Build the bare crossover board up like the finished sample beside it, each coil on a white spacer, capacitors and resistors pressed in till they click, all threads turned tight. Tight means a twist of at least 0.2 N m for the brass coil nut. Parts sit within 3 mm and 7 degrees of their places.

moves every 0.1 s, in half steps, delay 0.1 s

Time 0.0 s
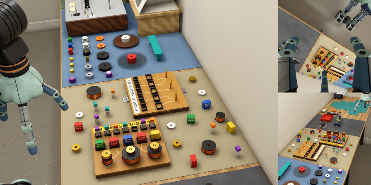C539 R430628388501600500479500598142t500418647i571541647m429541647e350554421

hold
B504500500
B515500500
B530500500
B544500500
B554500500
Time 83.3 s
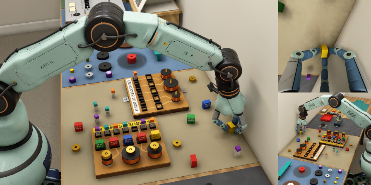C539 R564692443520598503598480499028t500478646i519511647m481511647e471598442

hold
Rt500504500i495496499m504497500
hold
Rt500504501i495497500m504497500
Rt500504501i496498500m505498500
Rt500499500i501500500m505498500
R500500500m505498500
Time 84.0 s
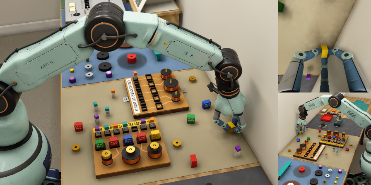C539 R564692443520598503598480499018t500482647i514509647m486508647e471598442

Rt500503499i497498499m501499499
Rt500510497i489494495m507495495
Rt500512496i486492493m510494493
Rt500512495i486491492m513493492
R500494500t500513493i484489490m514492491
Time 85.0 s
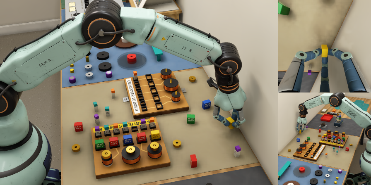C539 R563686444521598503598480499011t500484646i512508646m491506645e469594442

R446452559500504500500t500516492i481487488m516490490
R434462571500506502500i481487487
R429474578500508502500t500517491m516490489
R426482580500508502500i479486486m518489488
R425486584500506500500t500519490i478485485m519489487
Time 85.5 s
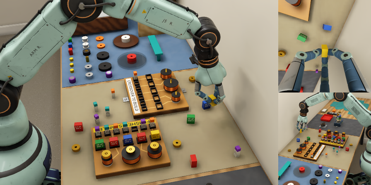C539 R548674460521598502598479494011t500484646i512508646m491506645e456579449

R426492582500506500500t500519489i477485484m519489486
R426496580502508502500
R424500582502508502500i478485484m519489487
R426500582500506502500
R426500584500506500500
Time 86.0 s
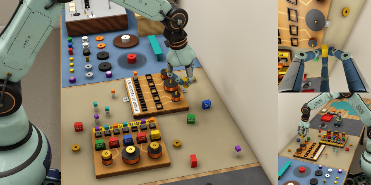C539 R528672483521598501597479487010t500485646i512508646m491506645e444569456

R426502582500508500500
R426506580500508502500
R431512575502506502500
R439516568502504500500
R449520556
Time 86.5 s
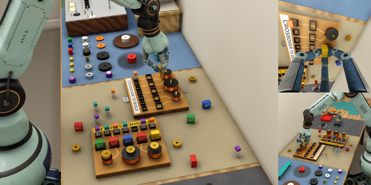C539 R506674507521598500596480481010t500485646i512508646m491506645e435565464

R462526542
R477528526
R490524512
R495516505
hold
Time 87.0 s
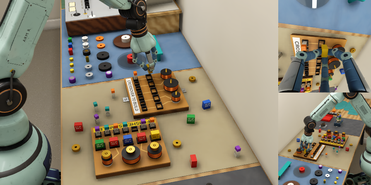C539 R499680515521598500596480480010t500485646i512508646m491506645e435567468

R500502500t500520489i478484483m518489488
hold
hold
hold
R500502498501502504500t500524485i472481477m523486482
R501504496504506509500t500525484i471480476m525485481
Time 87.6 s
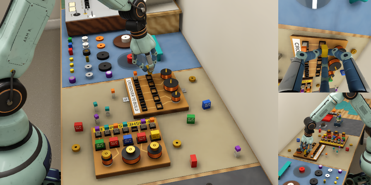C539 R499681515521598500596480480010t500485646i512508646m491506645e436567468

R501508496508508514500t500526484
R501510496510508514500i471480475
R500510498508506512500
R500510500
R500510500
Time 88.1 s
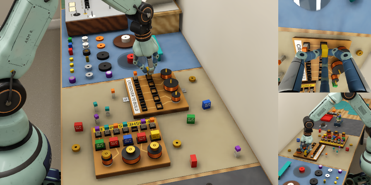C539 R499683514510599505596491474010t500485646i512508646m492506645e438569468

R500510500
R500512500
R500512500
R500512500
R500514500
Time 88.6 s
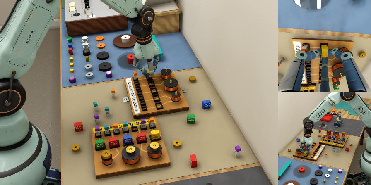C539 R499686514510599505596492474010t500485646i511508646m492506645e440570468

R500516502
R500520502
R500522502
R500524502
R500524502t500524486i471481477m526484478
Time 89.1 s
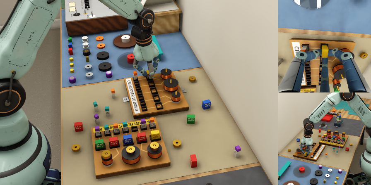C539 R499688514510599506596492474009t500486645i511508645m492506645e440570469

R500528502
R500532502
R502536502
R502500502m523484481
R501500504
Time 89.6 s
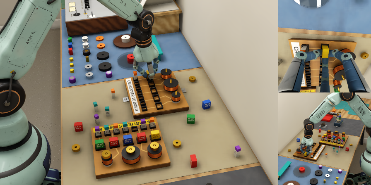C539 R499689514510599506596492474007t500487645i509510645m494506642e441571469

hold
hold
R501504504
hold
R500500502
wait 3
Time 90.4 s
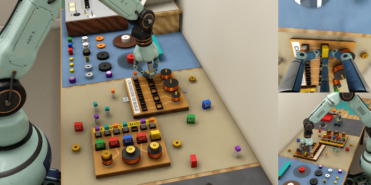C539 R499688514510599505596492474007t500486645i509510646m494505642e441570469

R500500500
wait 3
Rt500521488i477483481m520488485
Rt500509496i489492494m509494495
Rt500499500i501500500m499500500
Rt500497500i502501500m498501500
Rt500496500i503502500m496502500
Rt500497500i503502500
Ri502501500
Rt500499500i504501500m496502501
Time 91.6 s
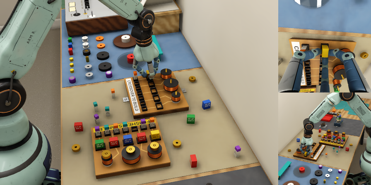C539 R499688514510599505596492474016t500481646i513512646m490507643e440570469

Rt500499500i504499500m494502502
Rt500498500i504499500m494502503
Ri503499500m495502502
R500492502
R499484504m498501501
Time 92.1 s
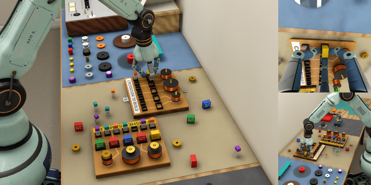C539 R499688514510599505596492474025t500479646i518512646m484510646e440570469

R503472494t500500501
R506462481m499500501
R515466452
R522480423500502502500
R527492407499504504500
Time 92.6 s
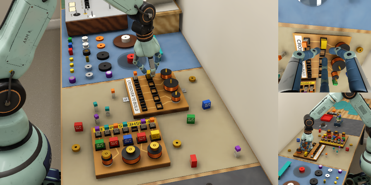C539 R500681509510599505596492474027t500478647i518511646m481511647e437567464

R528498402497506504500
R529500400497506504500
R531500400497506504500
R531500400497506504500
R531500400497506504500
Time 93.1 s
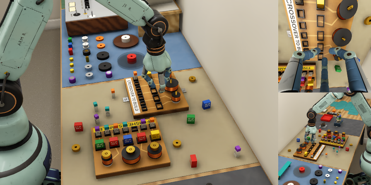C539 R508680482507600504595495469027t500478647i518511646m481511647e439565455

R529500400498506502500
R529500400498506502500
R529500400497506504500
R531500398497506504500
R531500400497506504500
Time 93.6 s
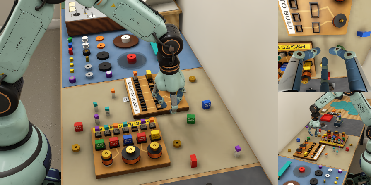C539 R516679454504600503593497464027t500478647i518511646m481511647e443567447

R531500398497506504500
R531500400497506504500
R528500403
R527502411496504501500
R522504423
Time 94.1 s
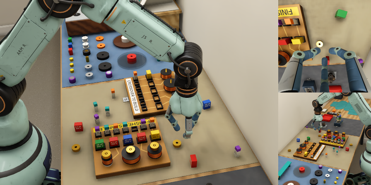C539 R524679427501600501591500460027t500478647i518511646m481511647e450572437

R518508438
R515512450
R510514467
R505514483
R501510492
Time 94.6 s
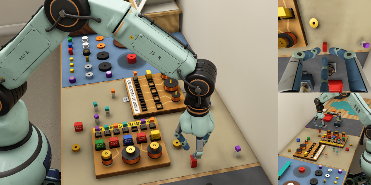C539 R529682411500600500591500458027t500478647i518511646m481511647e455577430

hold
hold
hold
hold
R500510500500502500500
R500522500500504500500
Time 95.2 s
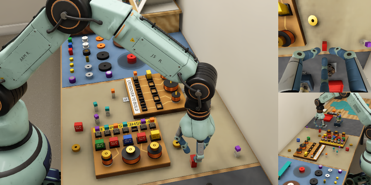C539 R529683410501600500591499458027t500478647i518511646m481511647e456578430

R500532500502504500500
R500534498
R500528498
R500518500
R500508500
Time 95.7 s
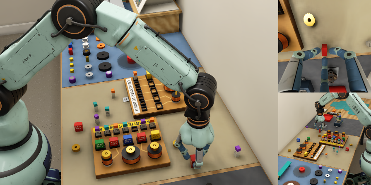C539 R529691409500600500590500456027t500478647i518511646m481511647e459581429

hold
hold
hold
Rt500506500i497497501m505497500
hold
Rt500506500i496497500m505497500
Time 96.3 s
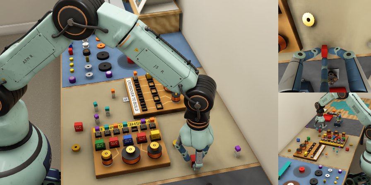C539 R529692409500600500590500456022t500482647i517510647m483509647e459581429

Rt500506499i494497499m505497499
Rt500501499i498499499m505497499
Rt500502499i497498499m502499499
Rt500509496i489493494m510494495
Rt500517491i480488487m518490488
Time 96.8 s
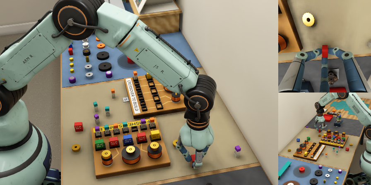C539 R529692409500600500590500456016t500485647i515509647m488507647e459581429

Rt500521489i475485483m523487484
hold
R500494502t500516492i479486487m519489488
R500486502t500513494i483487490m515491491
R497476508
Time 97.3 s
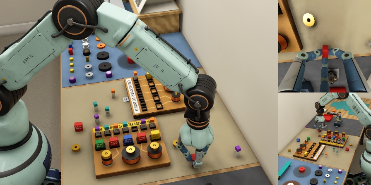C539 R529691410500600500590500456012t500487646i514509646m489506646e459581429

R494466521t500513493m515492491
R488466543i483488489
R480468563
R475478583500498502500
R472486595500496502500
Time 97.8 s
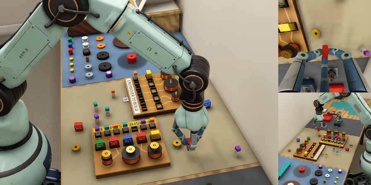C539 R526682421501600500590499456012t500487646i514509647m489506646e453575434

R469494602500496500500
R469498602500496500500t500514492i482486488m516491490
R469498600500496500500
R471500600502494500500t500516491i480485486m518490488
R469500604502494500500
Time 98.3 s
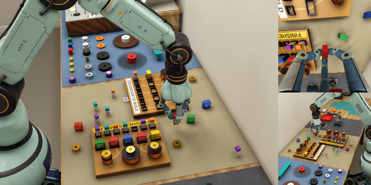C539 R517681448501600499592499460012t500486646i514509647m489506646e447569444

R469500600t500517491i479485485m519490488
R469500602502496500500t500518490i478484484m520489487
R471500602502494500500t500519489i477483483m521488485
R471500600m521489486
R469500600500496500500
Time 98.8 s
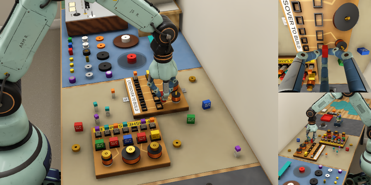C539 R509681476501600500594499465011t500487646i514508646m490506645e442567454

R472500595
R476500585502498500500
R479500567502498500500
R482502554
R488502541
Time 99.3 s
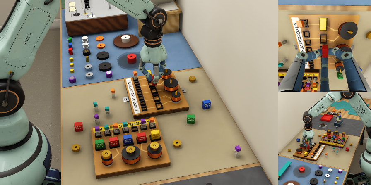C539 R502681499501600500594499467011t500487646i514508646m490506645e441568462

R493500529
R495498517
hold
hold
hold
hold
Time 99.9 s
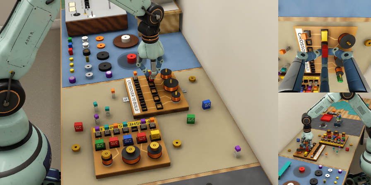C539 R501681505501600500594499467011t500487646i514508646m490506645e441569465

hold
R500502498502500500500t501524486i472480477m525485481
R499506496508502499500t501525485i470479475m527485479
R497510493511504498500
R499510494
R500510498
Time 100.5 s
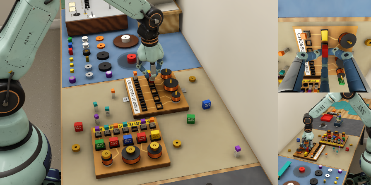C539 R500683504502600505594500465011t500487646i514508646m490506645e440568464

R500512500502500500500
R500512500
R500510500
R500510500
R500512502
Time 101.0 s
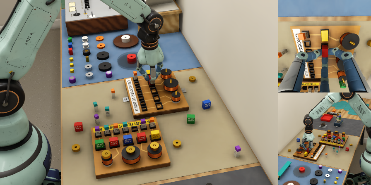C539 R500686504501600506594501465010t500487646i514508646m491506645e441569464

R500514502
R500516502
R500520502t501525485i470478475m525485481
R500522502
R500524502
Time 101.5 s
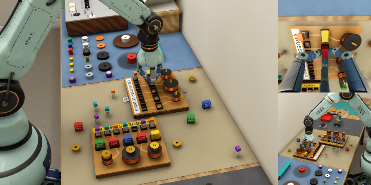C539 R500687504502600507594501465010t500487646i514508646m491506645e442570464

R500524502i470482477m527484478
R500528502
R500534502
R502502502
hold
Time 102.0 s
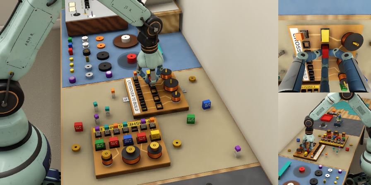C539 R500688503502600507594501465008t500488646i512510646m493505643e443570464

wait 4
R500500500
hold
hold
hold
Rt500519489i477485484m519489487
Rt500507497i491494496m507496496
Rt500499500i501500500m499500500
Rt500497500i502501500m498501500
Rt500496499i504502499m496502500
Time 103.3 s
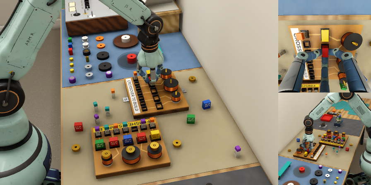C539 R500687503501600506594501465011t500486647i514510647m492505644e442570464

Rt500493500i505502500m492504502
Ri505501500m491505503
Ri502500500m494504502
R500498500t500499500i500499500m497502501
R500490502i500499500
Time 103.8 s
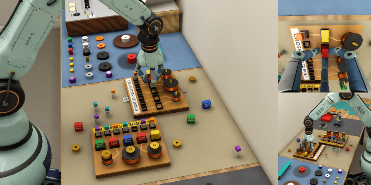C539 R500688503501600506594501465027t500478647i519512646m483510646e442570464

R502478502
R509464498500498500500
R520454490498494500500
R546458474498484500500
R567470457498474500500
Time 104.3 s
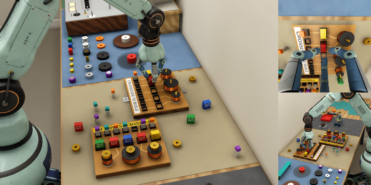C539 R502680503502600506594500467027t500478647i519511646m482511646e440568463

R576484451496468499500
R578494451496466499500
R578498453496464499500
R576502453496464499500
R578504451496462499500
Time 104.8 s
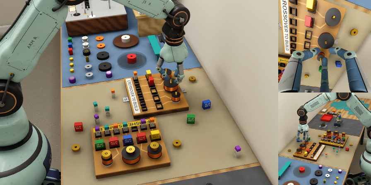C539 R522676490500600503600500495027t500478646i519511646m482511646e449574460

R576508453496464499500
R571512456498470500500
R562516461498476500500
R549520468498484498500
R535524478498492498500
